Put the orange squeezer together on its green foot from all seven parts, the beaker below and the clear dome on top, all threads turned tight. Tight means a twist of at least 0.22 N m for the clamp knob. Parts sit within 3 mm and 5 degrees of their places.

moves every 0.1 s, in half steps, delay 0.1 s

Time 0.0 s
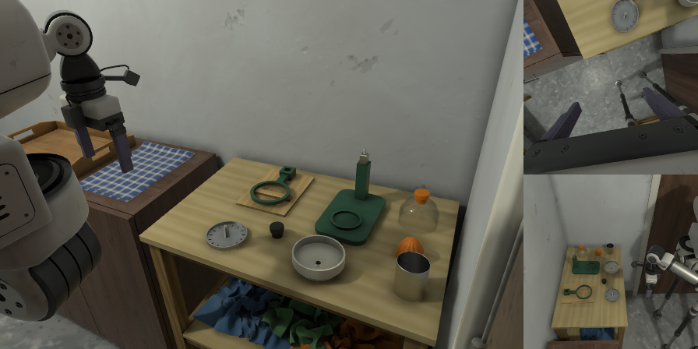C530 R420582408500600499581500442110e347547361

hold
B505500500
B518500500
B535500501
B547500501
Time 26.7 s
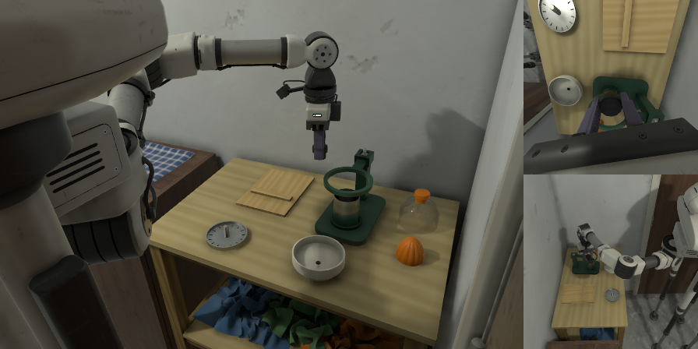C530 R530602448499600499511501599034e440542435

R593478550502434499500
R592480548502436499500
R586492545500440500500
R574506540502448499500
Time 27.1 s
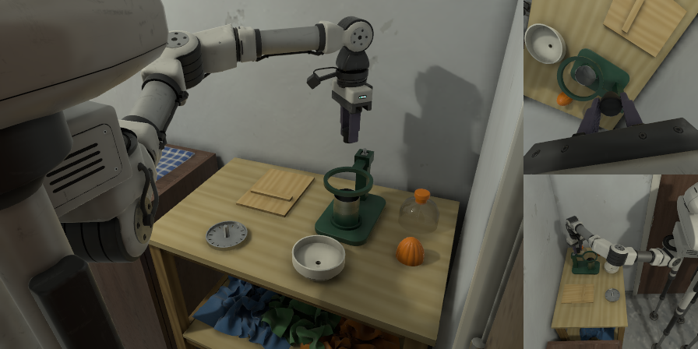C530 R548599458500600499468501595034e461542433

R548520528502466499500
R525526516502482499500
R508520507
R502510503
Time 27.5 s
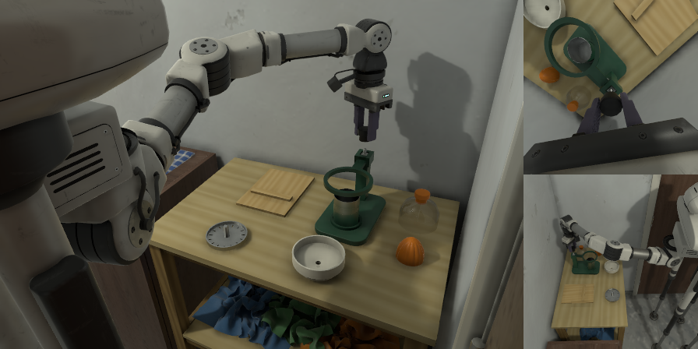C530 R555602461500600500452500588034e469545432

hold
hold
hold
R500508500
R500518500
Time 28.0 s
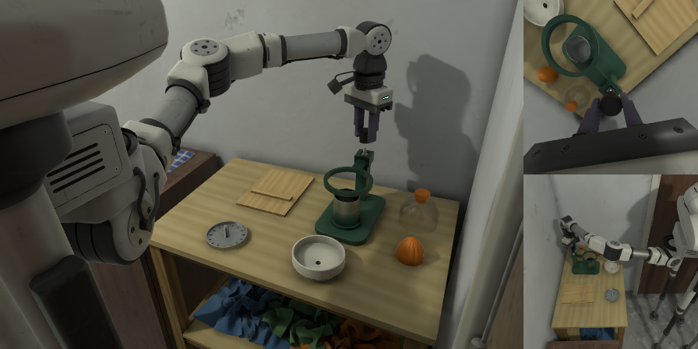C530 R555603461500600500452500588034e469545432

R500530500
R500532500
R500528500
R500518500
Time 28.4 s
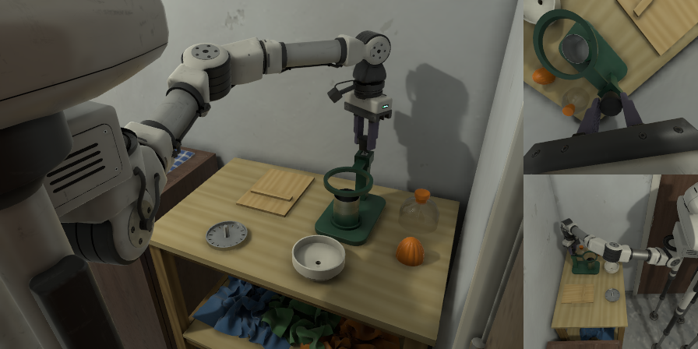C530 R555608461500600500452500588034e469547433

R500510500
hold
hold
R498502501500544500500
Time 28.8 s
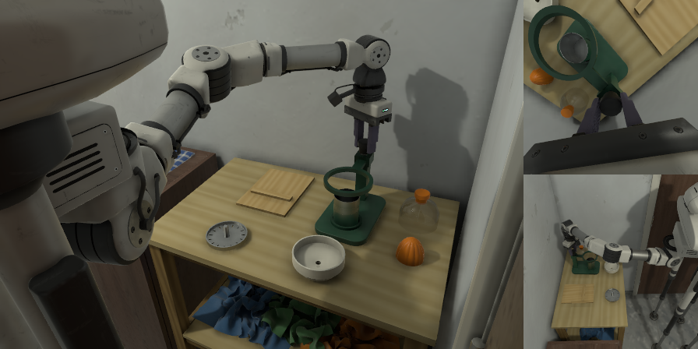C530 R555610461500600500452500588034e469548433

R498502501501590502500
R498502501501618502500
R498502501503620501500
R499502503502620499500
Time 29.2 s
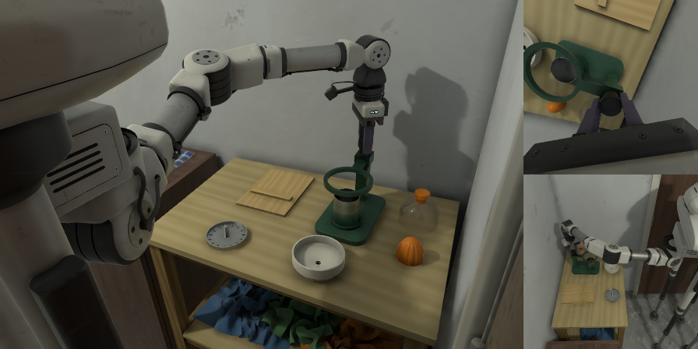C530 R555610461500600500520500598034e469551434

R499502503503620501500
R499502503503620501500
R499502503502620499500
R499502503502620499500
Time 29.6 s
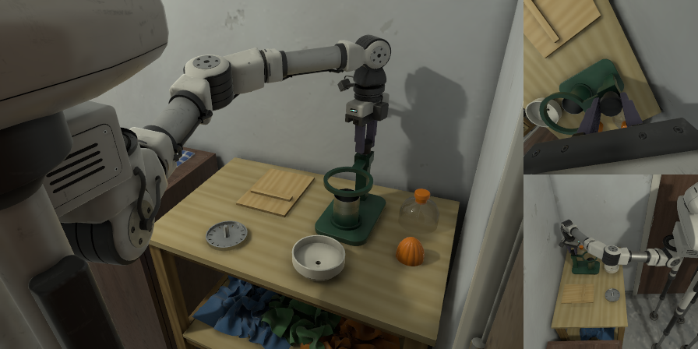C530 R555610461499600499585501552034e469554434

R499502503502620499500
R499502503503620498500
R501502502502620499500
R501502502502620499500
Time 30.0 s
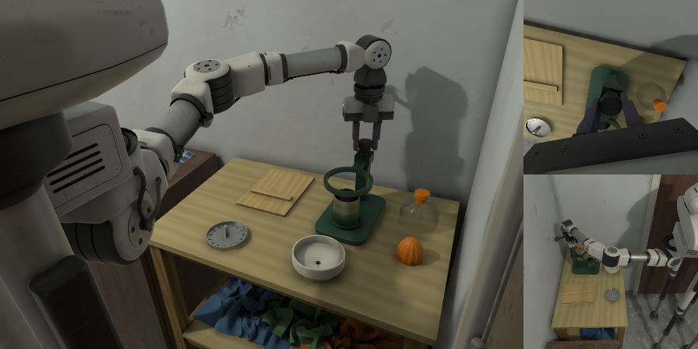C530 R555610461499600500598501482034e469555435

R501502502502618499500
R501502502502606499500
R501502502500588500511
R499502503500552500500
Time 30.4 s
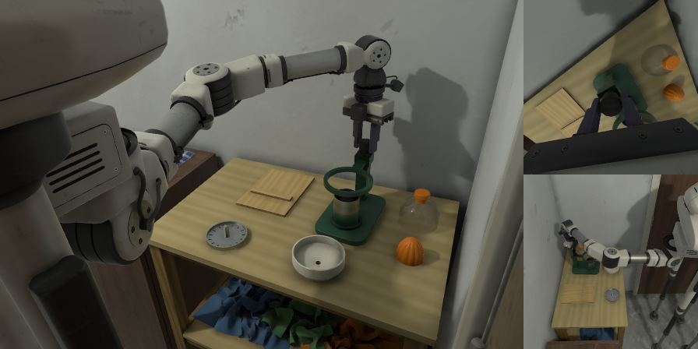C530 R555610461500600500553500415034e469557435

R499502503500522500500
hold
hold
hold
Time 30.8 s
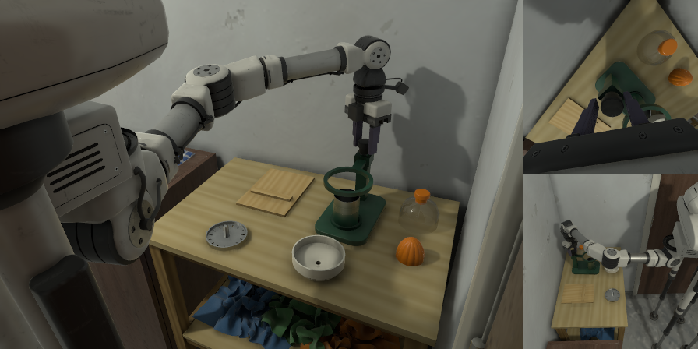C530 R555610462500600500545500411045e469558435

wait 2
R499498498500454500500
R499498498500408500500
R499498498500384500500
R500500500499382498500
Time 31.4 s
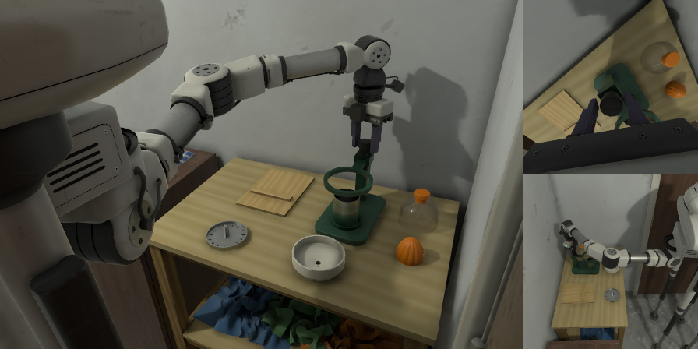C530 R555610462500600500576500435045e469556435

R500500500499382498500
R500500500497382499500
R502500499498382501500
R502500499498382501500
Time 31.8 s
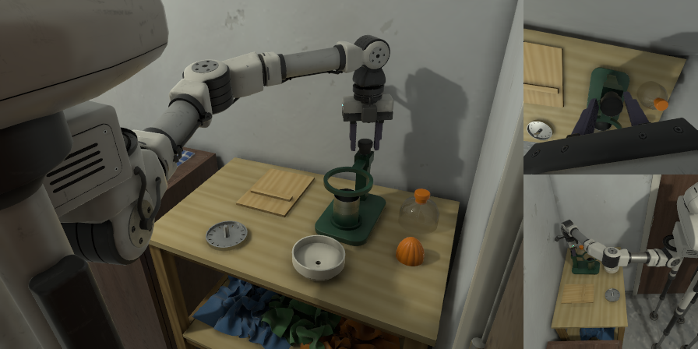C530 R555610462500600500600500510045e469555435

R500500500500382500500
R498500501499380498500
R500500500499380498500
R500500500497382499500
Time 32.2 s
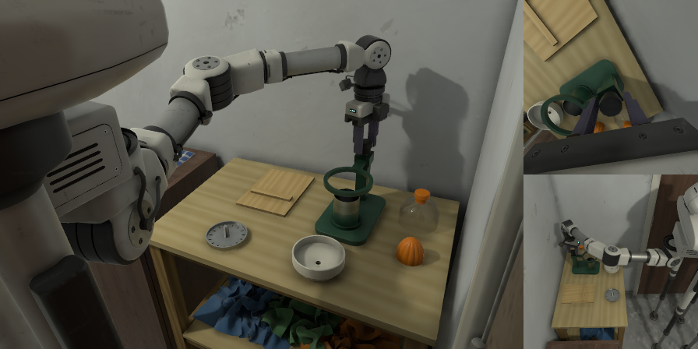C530 R555610462500600500561500580045e468553435

R500500500498382501500e501482495
R500500500498384501500
R502500499500396500500
R500502500500414500478
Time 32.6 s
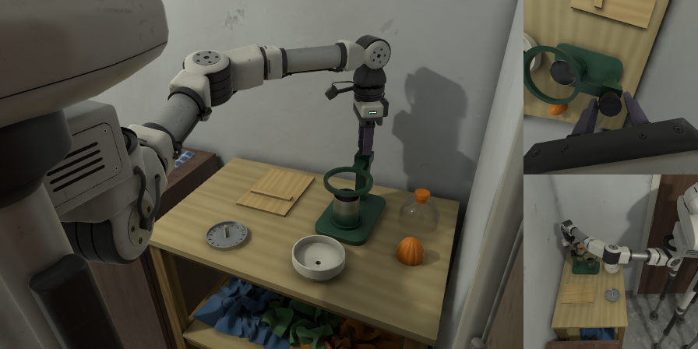C530 R555610461500600500485500599045e469550434

R500500500500448500500
R500500500500478500500
hold
hold
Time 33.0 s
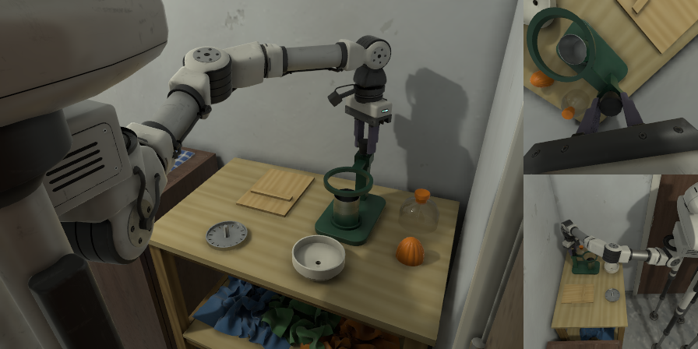C530 R555610461500600500455500589035e469549433

hold
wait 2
R500500500500546500500
R500500500502590499500
R500500500502616499500
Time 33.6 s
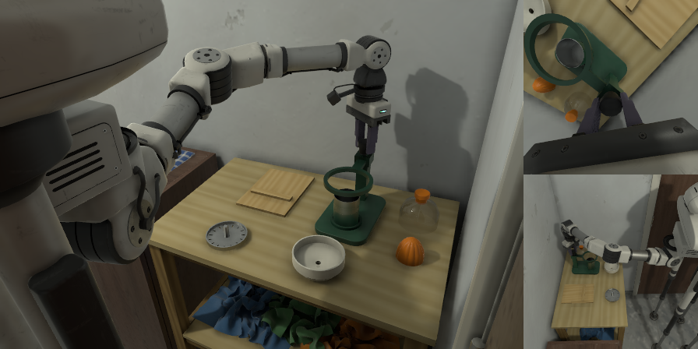C530 R555610461500600500482500598034e469550434

R498500501502618499500
R499500503503618501500
R499500503503618501500
R501500502502618499500
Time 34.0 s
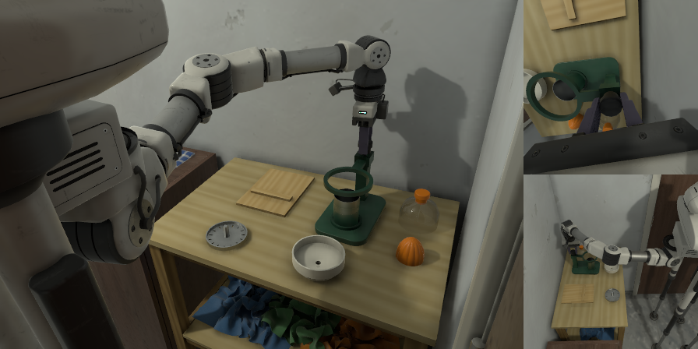C530 R555610461500600499559501581034e469553434

R501500502502620499500
R501500502502620499500
R501500502503618498500
R501500502503618498500
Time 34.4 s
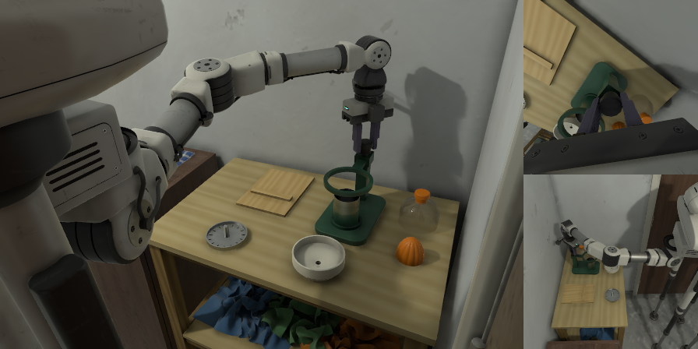C530 R555610461499600499598501522034e469555435

R501500502502618499500
R501500502501618497500
R501500502501616497500
R501500502502606499500
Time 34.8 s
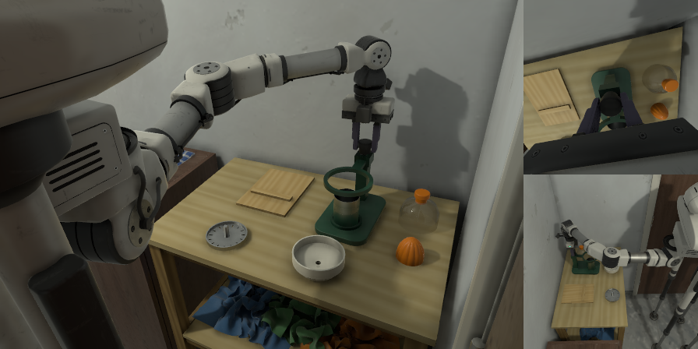C530 R555610461500600500577500437034e469557435

R501500502500588500511
R501500502500554500500
hold
hold
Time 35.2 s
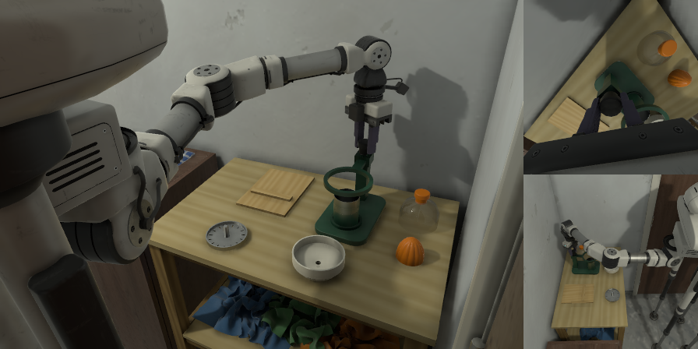C530 R555610461499600500545500411041e469558435

hold
hold
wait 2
R500500500500454500500
R499500498499410498500
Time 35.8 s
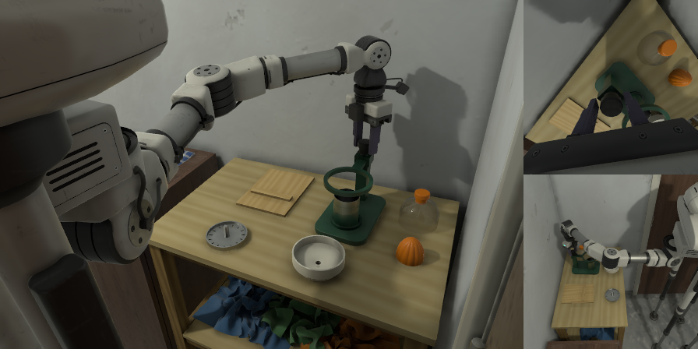C530 R555610462500600500546500411045e469557435

R499500498499384498500
R498500501500382500500
R500500500498382501500
R502500499497382499500
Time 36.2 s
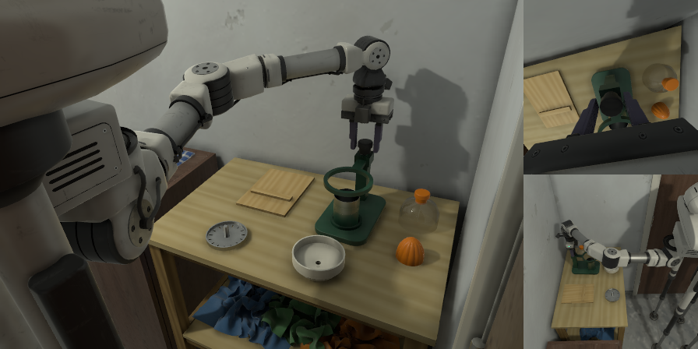C530 R555610462500600500595500470045e469556435

R500500500497382499500
R500500500500380500500
R500500500500382500500
R502500499500382500500
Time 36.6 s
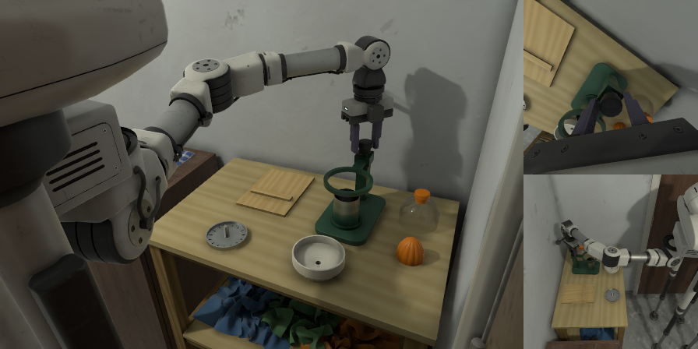C530 R555610462500600500592500540045e469555435

R500500500497382499500
R500500500497382499500e500484496
R498500501499382498500
R500498500500384500500
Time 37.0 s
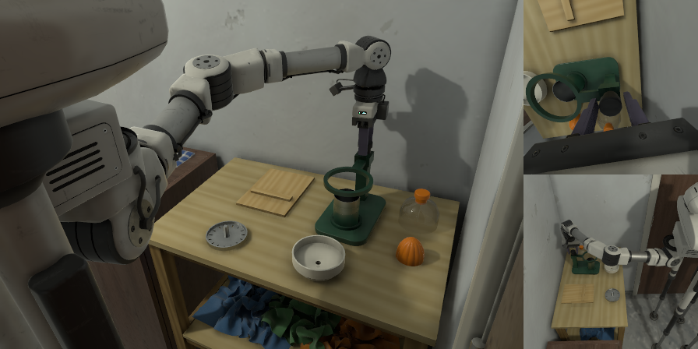C530 R555611462500600500525500597045e469551434

R500500500498394501500
R500500500498412501478
R500500500500446500500
R500500500
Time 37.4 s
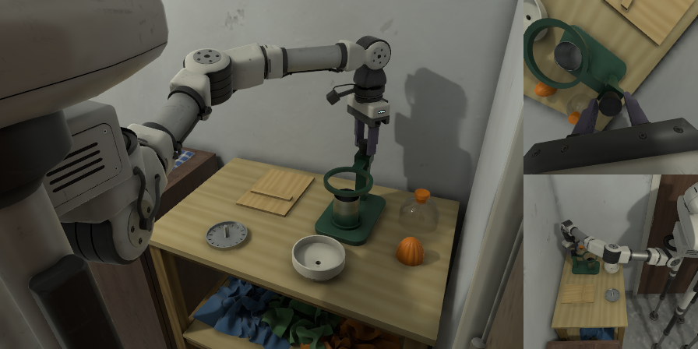C530 R555610462500600500463500593045e469550434

hold
hold
hold
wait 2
R500500500500546500500
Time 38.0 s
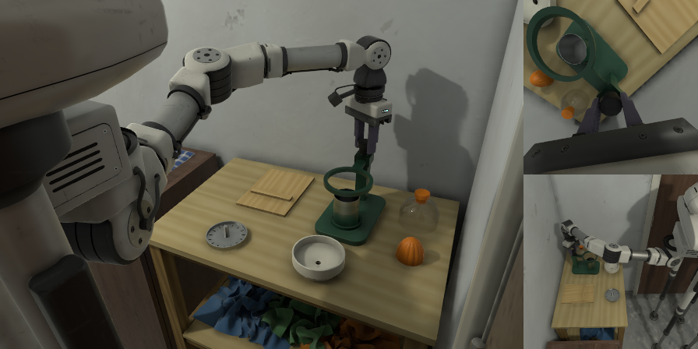C530 R555610461500600500455500589034e469549433

R500500500500590500500
R500500500502616499500
R500500500502618499500
R500500500502620499500
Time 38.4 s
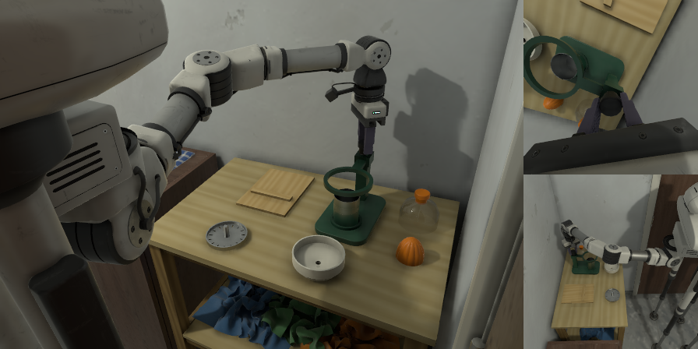C530 R555610461500600500502500600034e469551434

R501500502503618501500
R501500502503618501500
R501500502502618499500
R501500502502618499500
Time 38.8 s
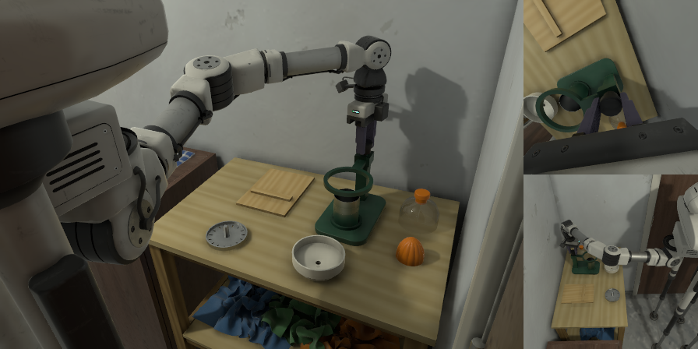C530 R555610461499600500581501559034e469554435

R501500502502618499500
R501500502502620499500
R501500502502620499500
R501500502501618497500
